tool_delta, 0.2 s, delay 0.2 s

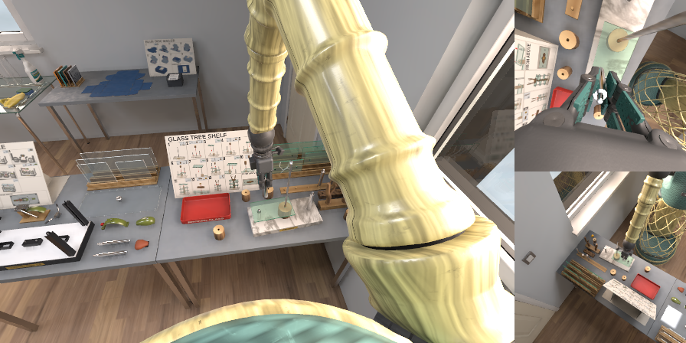R 30 677 623, 7 100 0, 21 -1 -98, 14. Base. Head -23 45. Camera 894, 0 70 71, 100 0 0

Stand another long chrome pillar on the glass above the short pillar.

R469530497501492499486 B500500500 E501500
